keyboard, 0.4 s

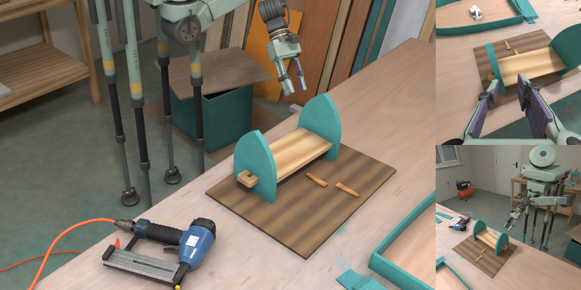R 230 689 1227, 28 74 -61, -91 0 -41, 36. Base. Camera 884, 0 59 80, 100 0 0

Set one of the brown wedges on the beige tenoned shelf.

> a5 r10 s8 i5 e16 j2
